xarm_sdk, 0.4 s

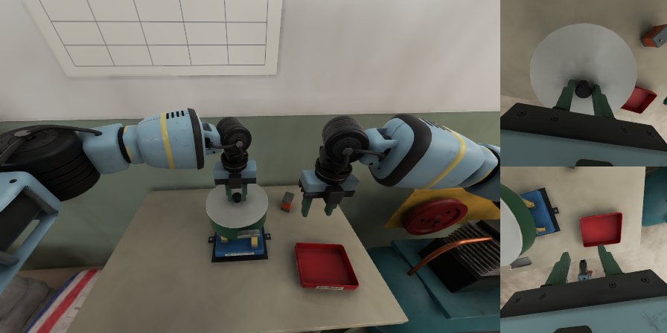R 389 -190 269, 0 0 -100, 1 -100 0, 52. L 475 21 240, 1 0 -100, 1 -100 0, 33. Base. Camera 118 -4 624, 80 -4 -60, -4 -100 0
right.set_servo_cartesian([389.3, -190.0, 269.3, 179.8, 0.0, 0.5])
right.set_gripper_position(403)
left.set_servo_cartesian([474.8, 20.6, 240.2, -179.9, -0.3, 0.6])
left.set_gripper_position(253)
base.move(0.0, 0.0, 0.0)

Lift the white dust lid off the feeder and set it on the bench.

right.set_servo_cartesian([389.3, -189.9, 269.3, 179.8, 0.0, 0.5])
left.set_servo_cartesian([474.8, 20.9, 244.2, -179.9, -0.3, 0.6])
left.set_gripper_position(0)
base.move(0.0, 0.1, 0.0)
